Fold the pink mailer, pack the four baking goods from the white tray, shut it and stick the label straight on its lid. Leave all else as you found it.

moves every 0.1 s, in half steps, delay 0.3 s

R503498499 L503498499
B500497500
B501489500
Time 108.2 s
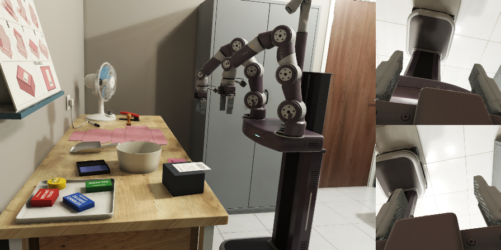C511 R526568704500600500479500598094e574468679 L553552617500600499479501598094e605462583

B503478500
L499500504 B505466501
B506455501
B506447501
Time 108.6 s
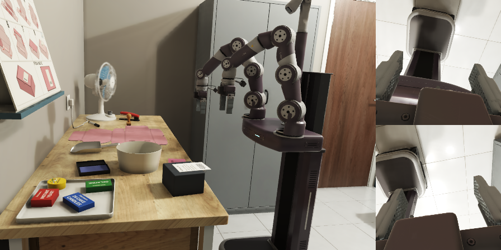C511 R525568707499600501479499598094e572468683 L553552620500600500479500598094e603462587

B507440500
B508436500
B508433501
B508432501
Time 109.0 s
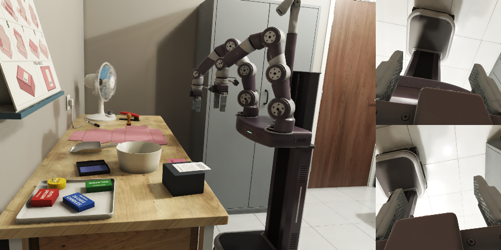C511 R518568725500600500478500598094e567468697 L546552638500600500479501598094e598462601

R501498498 B508433501
B508437501
B507443501
B507450500
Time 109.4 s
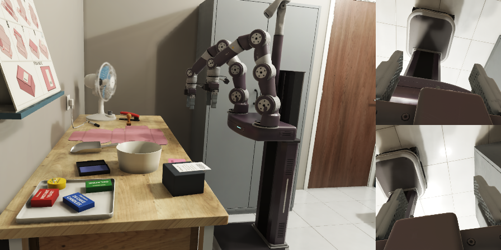C511 R507568755500600500478500598094e556468729 L535552668500600499479501598094e587462634

B505459500
B504469500
B502480501
hold
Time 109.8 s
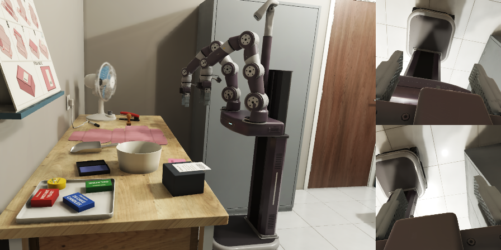C511 R500568775500600500478500598094e548468749 L528552688500600499478501598094e580462654

hold
hold
R503492499 L503494499 B500499500
R500484504e497484503 L500482504e497484503
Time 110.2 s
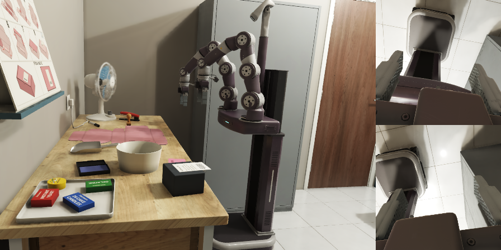C511 R498568779500600500478500598094e547468754 L526552692500600499478501598094e578462659

R500468504e497466501 L500466504e497466501
R500460500e497458501 L500460500e497458501
R502466494e497468501 L502468494e497466501
R502480494e500482500 L504482495
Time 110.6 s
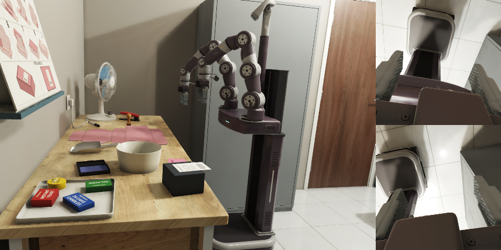C511 R498566780500600500478500598094e547467755 L526550693500600499478501598094e578461659

L503494499
R502500501
hold
hold
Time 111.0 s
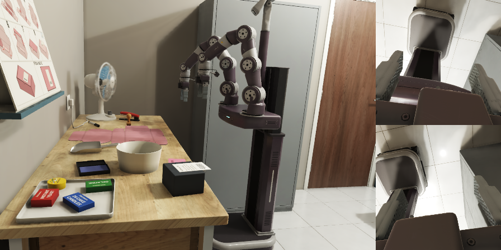C511 R498560779500600500478500598094e546460755 L527544692500600499478501598094e578454659

R475506469500482504460 L470516467502500505460
R446516439501464509460 L435532439506498511460
R431522422502456511460 L418542422508498514460
R429524422499456513500 L418542422508498514460
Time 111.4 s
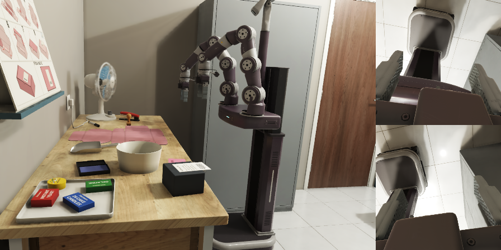C511 R497561778499600500474500596090e545460754 L524545691499600500478500598080e577454659

R433524423499454513500 L420540424508498514460
R435522424499454515500 L421538427507498515500
R435520424499454515500 L420540424505498515500
R433522423499454513500 L420540423505498515500
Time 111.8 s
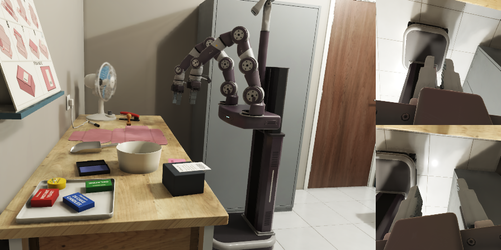C511 R482566762491600499445496584050e537463750 L507554676491599507477492597000e567456656

R433522423499454513500 L418540422505498515500
R434522421499456513500 L418540424507498515500
R433522423499456515500 L420540424507498515500
R433522423499454515500 L420540424507498515500
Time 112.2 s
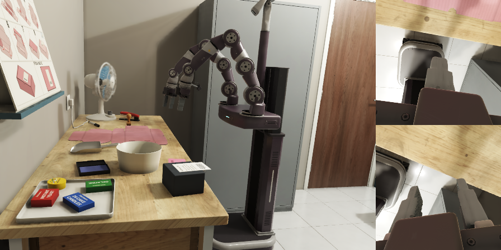C511 R468571747484599495422490561050e529469745 L490563661482598511477485596000e555462651

R435522424499454515500 L420538424505498515500
R436522422499454513500 L420540424505496515500
R434522421499454513500 L420540424507496515500
R434520421499454515500 L420538424507498515500
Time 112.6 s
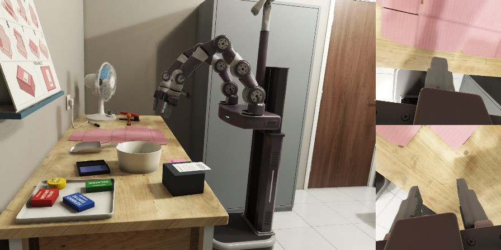C511 R454576731478597489407483534050e519476739 L473572646473595517478477595000e542471642

R434520421499456515500 L420538424507498515500
R438524427499458513500 L421542427507498515500
R453546444500466511500 L437558442506498513500
R468560460499476508500 L455572460503498510500
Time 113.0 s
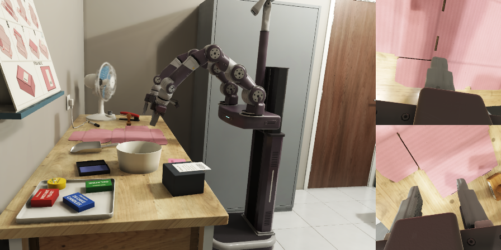C511 R441580717475595483403476507050e513483734 L458579632466592521479471593000e534481634

R486546482498488506500 L478552479
R496516494499496504500
hold
R504496501
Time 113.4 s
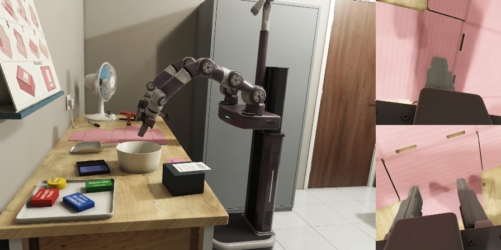C511 R432590706474594478405471486050e505496729 L446592622459588524480466592000e525498626

hold
L500500500
R499510497 L499512502
R497530492 L500532504
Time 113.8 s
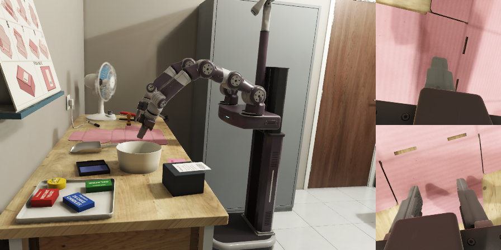C511 R432591706473594477406470485050e504498729 L446593621458588523480466592000e524501625

R497540492 L500540504
R500532496 L499530502
R503516499499500502500 L501516503
R503514499
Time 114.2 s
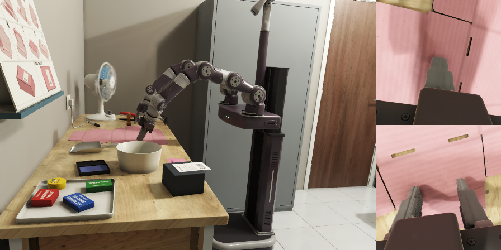C511 R431596705474594477406470485050e502502728 L445598622458588523480466592000e523505625

L502506501
hold
hold
R534514506501498492500 L533508508502502494500
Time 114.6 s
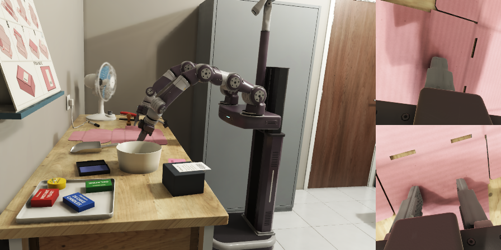C511 R431597705473594478406469485050e502503728 L445600622458588523480466592000e522506625

R568514513502496484500 L563508515504504491500
R592514518503496480500 L584510521503504486500
R597516520503496480500 L588510521504506484500
R595516519504496478500 L588510521504506484500
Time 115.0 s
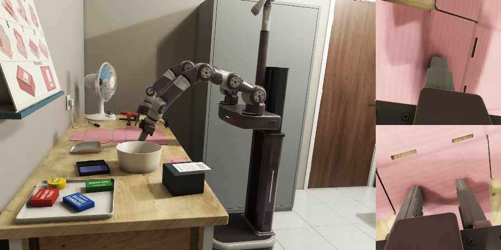C511 R434597705476595478405472484048e502502728 L448600622459588524480466592000e523505625

R594518518505496476500 L585512519504506484500
R592516518504496478500 L584512521503506482500
R594516518503498480500 L586512522503506482500
R593514520504498484500 L588512523504504484500
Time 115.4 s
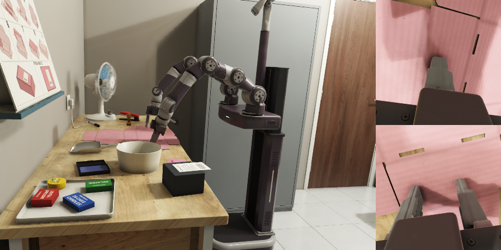C511 R452598709490597480403486481049e506495729 L464600626467591527481466592000e527496625

R591512520502498488500 L590510523504504484500
R589510519 L588512523505506482500
R583510517500500496500 L581512522504506484500
R558510511 L556510515
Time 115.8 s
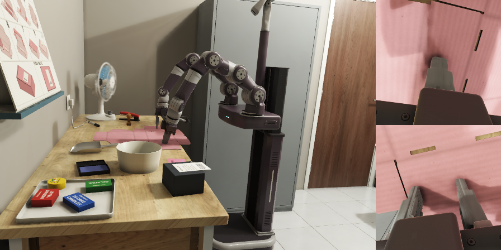C511 R468599712501599483402497479049e510490730 L480600629476593529480466592000e531490625

L531510510503502493500
R512510502
hold
R504506500 L505506504
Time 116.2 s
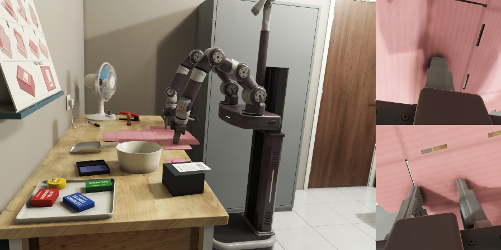C511 R481599715503599483402499479050e516485731 L492600632484594531480466592000e535486626

R484496496499496497500 L499498502500496500500
R462488492501492498500 L493490502499490502500
R464498493500492500500 L491496501
R484510496 L497508501
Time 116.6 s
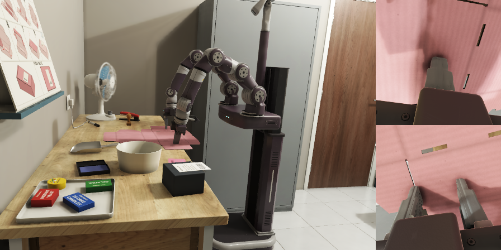C511 R481599715503599483402500479050e516485731 L492601632485594532480466592000e535486625

R500512500 L503510499
hold
hold
R522506504501506498500 L504506500501504498500
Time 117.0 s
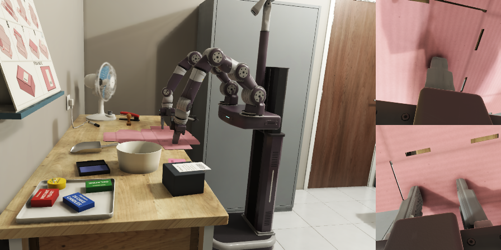C511 R475599714504599483403500474050e513487731 L491600632483594531476466591000e535486626

R538506508501510498500 L506508500499508497500
R536508507 L506508500498508499500
hold
hold
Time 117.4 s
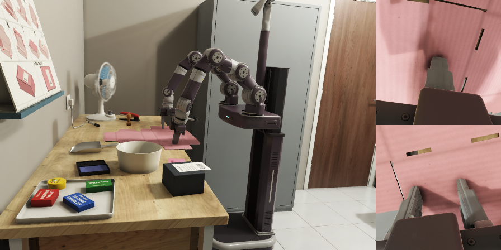C511 R476599714503599483403499477050e513487731 L491601632484593532478465591000e534486626

hold
L500466496501502503500
R508508501500500500500 L494428489501504509500
R510508502497502507500 L472424468503512527500
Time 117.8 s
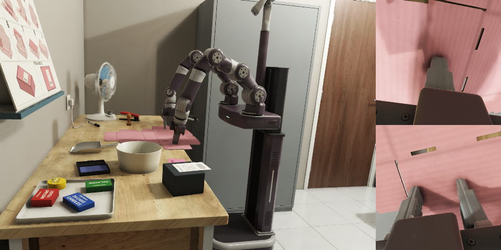C511 R479599715503599483402499479050e515485731 L491601632484594532480466592000e534486626

R510508502495500513500 L456446451507522543500
R509508499495500518500 L444462438511526551500
R507508498495500518500 L441470435510526553500
R506508500495500518500 L437490435509522544500
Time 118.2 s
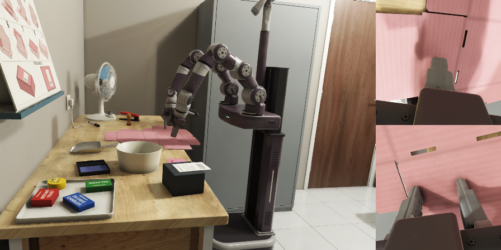C511 R479599715499598482402495479050e516485731 L487589628475590535490462592000e539480625

R506508500495500518500 L438506438507516533500
R506508502495500518500 L459510461504508519500
R506508502495500518500 L484504485
R506506502495500518500
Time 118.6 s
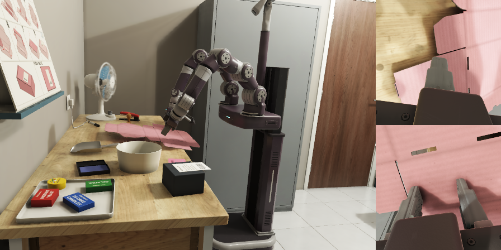C511 R479599715483596478405479479050e522484733 L473585613453574548522457588000e539491611

R506506502496500516500
R506508502498502510500
hold
hold
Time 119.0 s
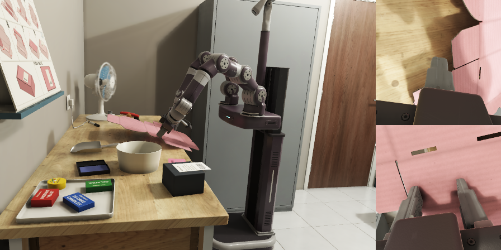C511 R480599715471592476408465480050e533488735 L472586611451572549524457587000e539493609

R504508501499500497500
hold
hold
hold
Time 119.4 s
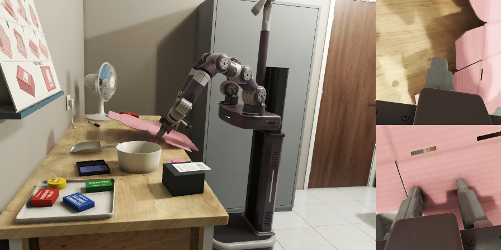C511 R480599715468592476409464480050e535488735 L471586611451572549524457587000e539493609

hold
L501498503
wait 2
L485520516
L472544530
L462558537
L464552538
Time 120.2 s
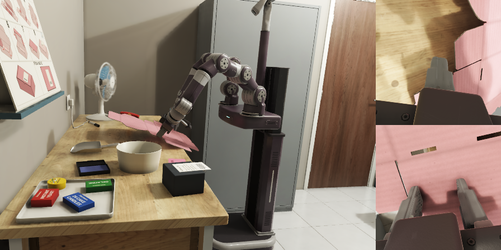C511 R480599715469592476409464480050e535488735 L470587612451572549524457587000e538494610

L476528536
L490500531
L507466522500498500500
L518444515502494494500
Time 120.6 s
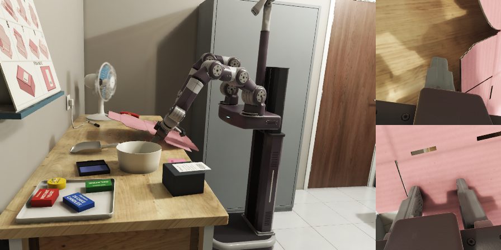C511 R480599715469592476409464480050e535488735 L464597619452572549524457587000e532502613

L521432519505486487500
L518436531507478481500
L513444545502474477500
L507456554497472475500
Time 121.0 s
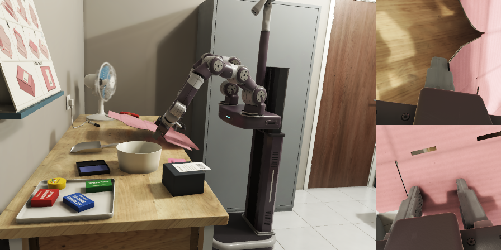C511 R480599715469592476409464481050e535488735 L466588623452574548517455588000e535493616

R504506501502498488500 L496474554488470474500
R502508501505498476500 L486496548482472474500
R501508498505500470500 L476514546479480477500
R497508497505500470500 L471524547477488483500
